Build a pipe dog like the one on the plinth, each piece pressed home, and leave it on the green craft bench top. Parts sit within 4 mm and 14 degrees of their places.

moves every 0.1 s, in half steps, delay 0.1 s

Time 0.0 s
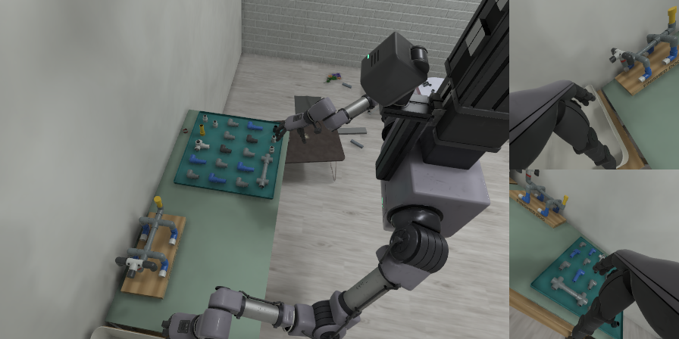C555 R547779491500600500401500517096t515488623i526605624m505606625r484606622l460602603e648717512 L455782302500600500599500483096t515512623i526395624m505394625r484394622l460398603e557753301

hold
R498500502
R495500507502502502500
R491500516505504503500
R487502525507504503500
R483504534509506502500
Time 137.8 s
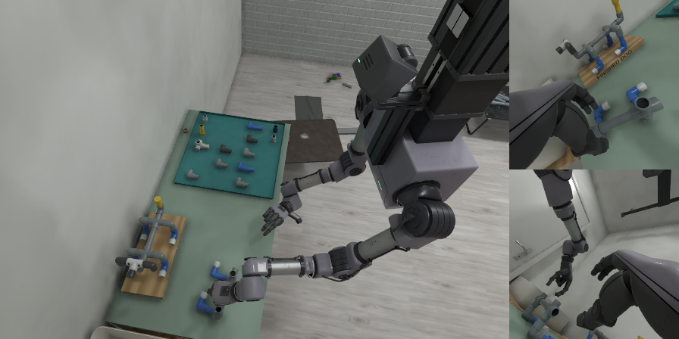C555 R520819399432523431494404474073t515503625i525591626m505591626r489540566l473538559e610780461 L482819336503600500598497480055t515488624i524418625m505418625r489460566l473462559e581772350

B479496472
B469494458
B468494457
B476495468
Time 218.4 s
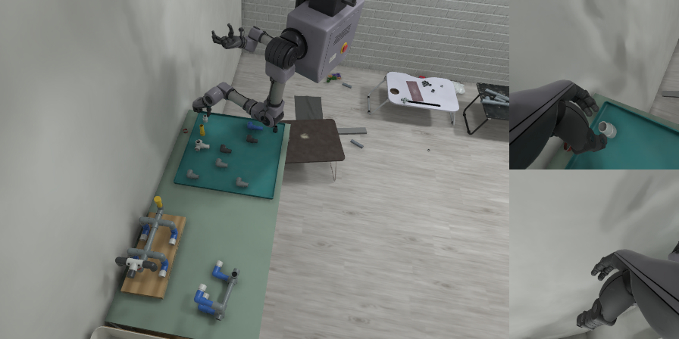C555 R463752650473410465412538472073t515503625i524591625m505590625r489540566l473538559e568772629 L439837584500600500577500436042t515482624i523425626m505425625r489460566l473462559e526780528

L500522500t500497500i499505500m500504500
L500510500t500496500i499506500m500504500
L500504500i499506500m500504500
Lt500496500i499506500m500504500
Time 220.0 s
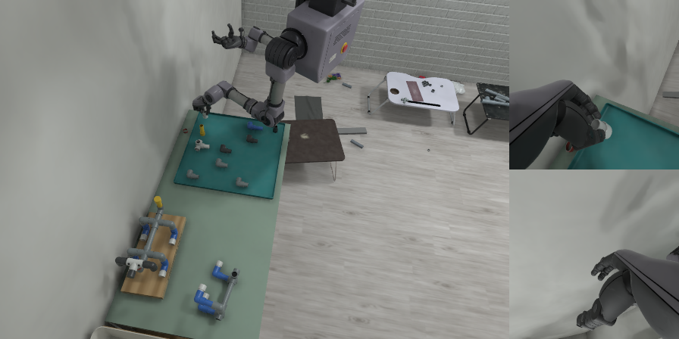C555 R463752650473410465412537472073t515503625i524591625m505590625r489540566l473538559e568772629 L439830584500600501577500436016t515474624i521441626m505444626r489460566l473462559e527780528

L501468499t501484496i499507498
L500484500t501484496i499507498m500506497r500500497
Li499508497r500500497l500500498
Lt501486496m500507496l500500498
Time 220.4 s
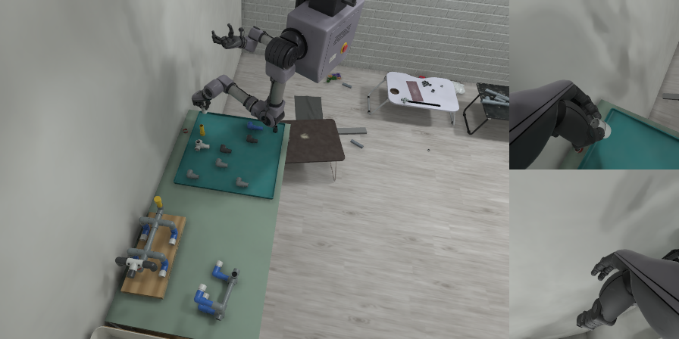C555 R463752650473410465412538472073t515503625i524591625m505590625r489540566l473538559e568772629 L439824584500600500577500436013t515471624i521442626m505443625r489460563l473462556e527780528

Lr500500497l500500498
hold
Lm500507497r500499497l500499498
hold
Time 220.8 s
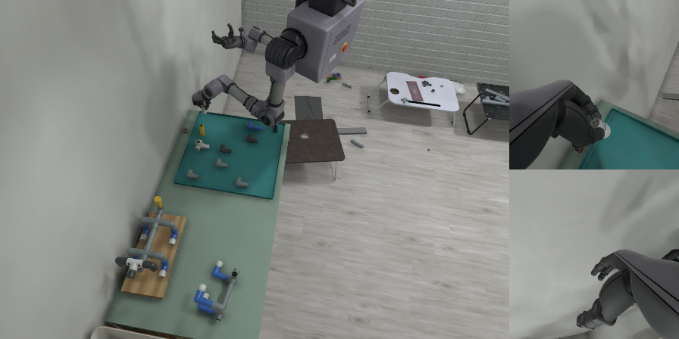C555 R463752650473410465412538472073t515503625i524591625m505590625r489540566l473538559e568772629 L439824584500600500577500436013t515471624i521443625m505443625r489460560l473462554e527780528

R501500501
Lr500499498l500499498
hold
hold
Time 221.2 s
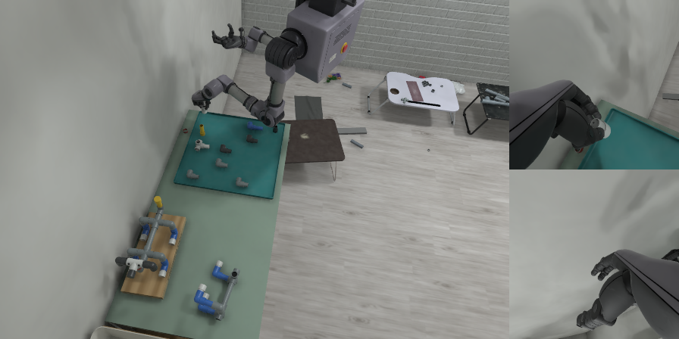C555 R463752650473410465412537472073t515503625i524591625m505590625r489540566l473538559e568772629 L439824584500600500577500436013t515471624i521443625m505443625r488459557l472461552e527780528

Lm500506497r500499499l500499499 B498500503
B490502513
B479504527
B469506542
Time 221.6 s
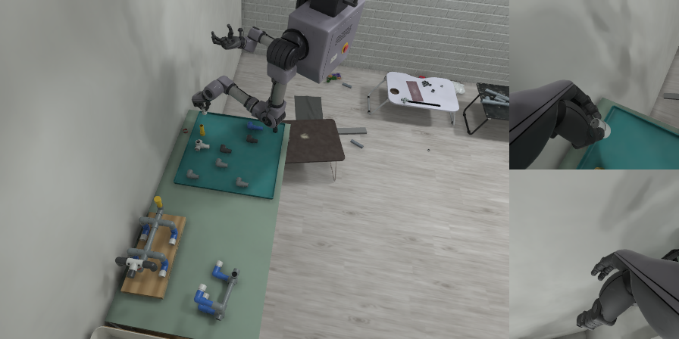C555 R462752643475410464413537469073t515503625i524591625m505590625r489540566l473538559e568772626 L441824576500600501579500439013t515471624i521443625m505443625r488457555l472460551e531780523

B460507554
B452508564
B447508570
B445508573
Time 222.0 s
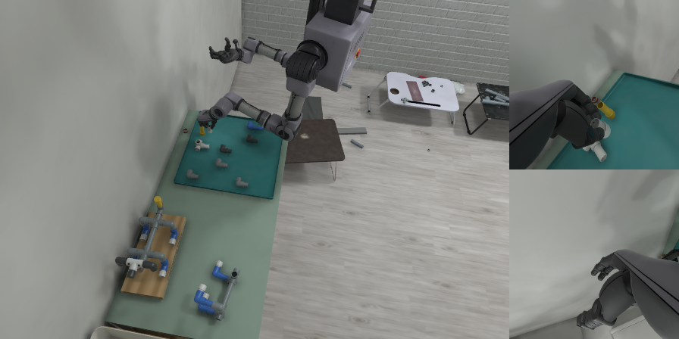C555 R463752607482410460420537453073t515503625i524591625m505590625r489540566l473538559e570772610 L454824537500600501589500454013t515471624i521443625m505443625r488457555l472460551e552780502

B445508573
B447508571
L502500499 B454507563
B461506554
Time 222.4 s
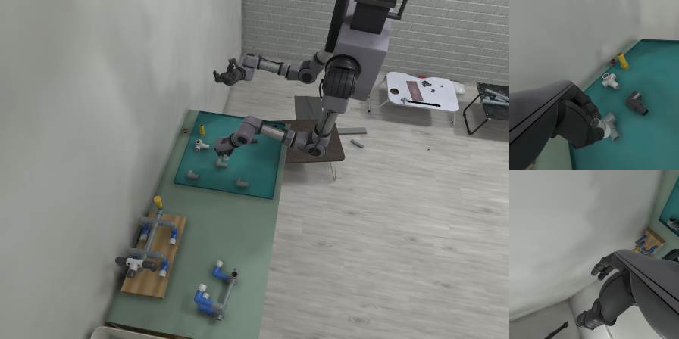C555 R471753571489410458430537439073t515503625i524591625m505590625r489540566l473538559e574772596 L475824500500600501596500471013t515471624i521443625m505443625r488457555l472460551e574780486

B469505543
B479504529
B490502514
hold
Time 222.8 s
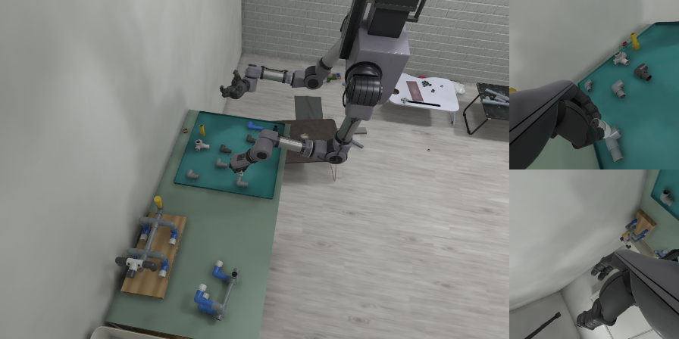C555 R478753550494410456437537432073t515503625i524591625m505590625r489540566l473538559e579772585 L491824481500600501598500483013t515471624i521443625m505443625r488457555l472460551e594780476

hold
hold
hold
hold
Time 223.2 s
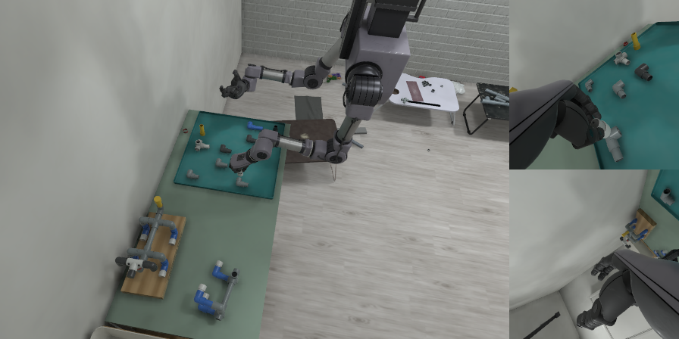C555 R478752551494410456437537432073t515503625i524591625m505590625r489540566l473538559e579772585 L490824481500600501599500483013t515471624i521443625m505443625r488457555l472460551e594780476

hold
R500504502505504503500i500497500m500497500 L498500511506500499500
R503508505510508508500t500503499i499494500m500495500 L496502521512502500500
R506514509517516513500t500507499m500495500 L494502540522502499500
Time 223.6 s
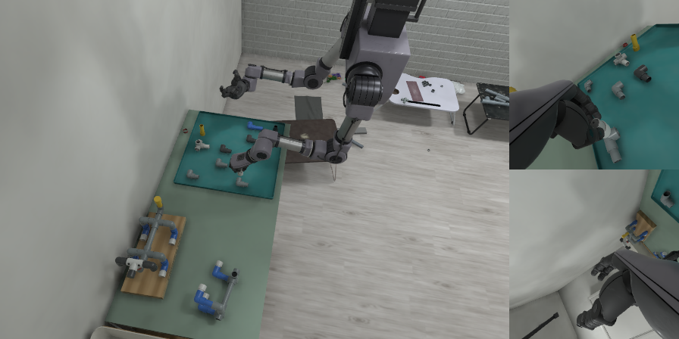C555 R478753551495411454436538434071t515503625i524589625m505589625r489540566l473538559e579772585 L490824483500600503598500483013t515471624i521443625m505443625r488457555l472460551e594780476

R509522512526522519500t500508499i499494500m500495500 L492500559535504499500
R511528516534526526500t500504500m500496500 L491494575545504499500
R512530520539528531500i500499500m500499500 L491488584549504498500t502483495i499509497
R515532521541530532500t500507500i500496500m500497500r500500499l500500499 L492480588553504497500t502481494i499510496m500508497
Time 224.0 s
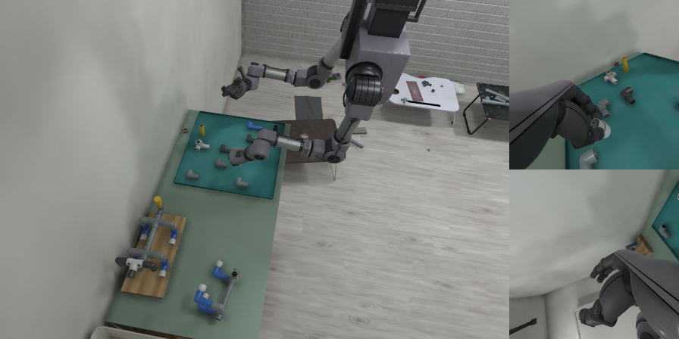C555 R480758553499422437420538454058t515510624i524583625m505583625r489540566l473538559e582773587 L488823497501596530598505481013t515471624i521443625m505443625r488457555l472460551e593780477

R515532521543530532500t500501500i500499500m500499500r500501500l500499500 L491470588555504497500t503479493i499511495m500509496
R512534520545528532500t500505500i500497500m500497500 L492462581555504497500
R512534520545524531500t500498500i500501500m500500501 L493456577555504497500i499511496
R513534522545522532500m500500501 L493450573554504495500
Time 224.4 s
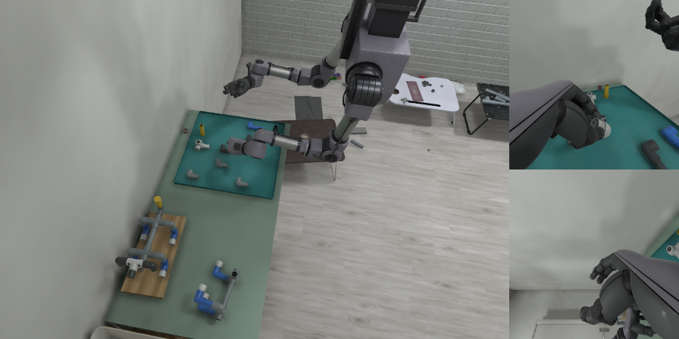C555 R484768557500451413404524487052t515514624i524580625m505581625r489541566l473537559e589776592 L487815519505574567598511481012t515470624i521443625m505443625r488457555l472460551e589780478

R513534524546522533500m500501500r500499500 L494442571556502495500
R513532524548522533500 L495436564554502495500
R513530522545520532500 L495434556554502493500
R509526512541516528500 L494428548554502493500
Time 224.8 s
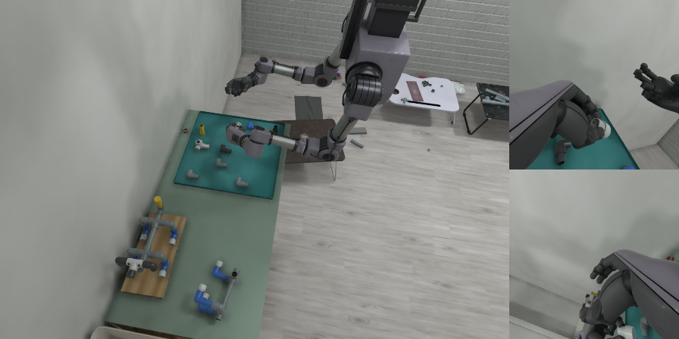C555 R486775561494479402400504506055t515512624i524581625m505582625r489540566l473537559e593777594 L486802532508547588598514483012t515470624i521443625m505443625r488457555l472460551e587779478

R506522501533512522500 L494426542554504493500
R502514489521506514500 L496430531547504492500
R500508480512504508500 L496440521540502494500
R498502480505502503500 L497458513528500496500
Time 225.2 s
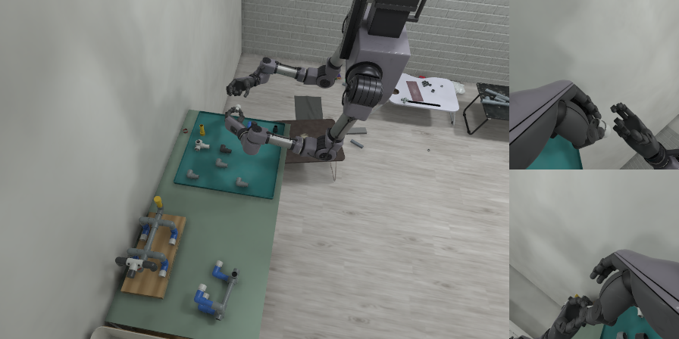C555 R486780561488500401402487512055t515512624i524581625m505582625r489540566l473537559e597778593 L485784541512508599598514487012t515470624i521443625m505443625r488457555l472460551e583779479

R499500484 L497474507518500496500t501486496i499509497m500506498
R498500492 L499488504
L500496502504502499500
hold
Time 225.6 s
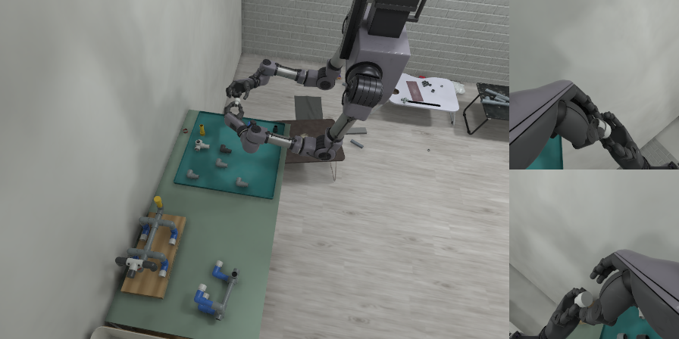C555 R486780558487500401402486512055t515512624i524581625m505582625r489540566l473537559e597778591 L484780542512500599598514488013t515470624i521442626m505442626r488457555l472460551e583779479

L500500498500500500500
hold
hold
R499500496t500502500i500498500m500498500
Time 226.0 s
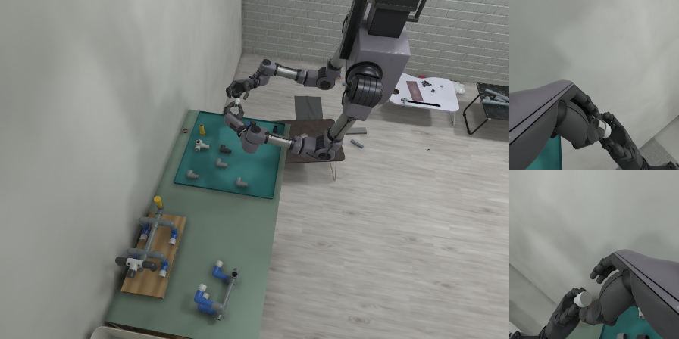C555 R486780558487500401402487512055t515512624i524581625m505582625r489540566l473537559e597778591 L484780542513500599598514488013t515470624i521443625m505442626r488457555l472460551e583779479

R500500492500502500500t500505500i500495500m500495500
R501502485498504500500
R502502479498506500500t500505500i500495500m500495500
R503502475496506503500t500504500i500495500m500495500
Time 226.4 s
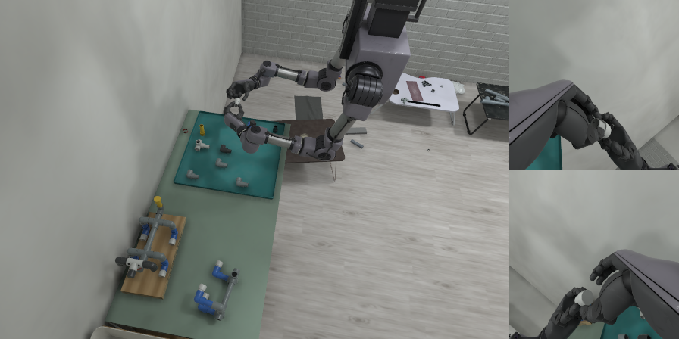C555 R486781556485499401402487515046t515516624i523577625m505578625r489540566l473537559e597778589 L484780542513500599598514488013t515470624i521443625m505442626r488457555l472460551e583779479

R501502477496506503500t500504500i500495500m500495500 L500500500
R501502484498506500500t500504500i500495500m500495500
R500500490t500504500i500495500m500495500
Rt500504500i500495500m500495500
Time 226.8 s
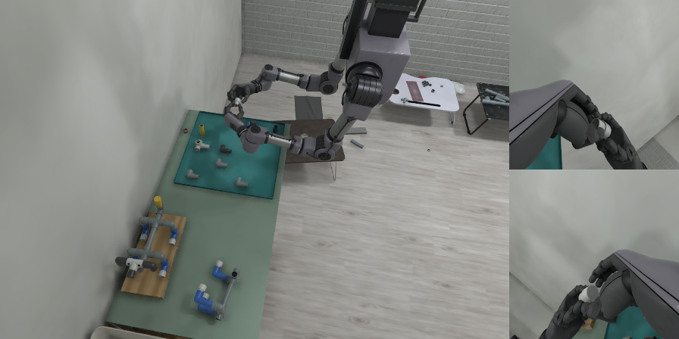C555 R486781552481497402403486519036t515520624i523571625m505572625r489540566l473537559e599779583 L484780542513500599598514488013t515470624i521443625m505442626r488457555l472460551e583779479

Rt500504500i500495500m500495500
Rt500504500i500495500m500495500
Rt500504500i500495500m500495500
Rt500504500i500495500m500495500
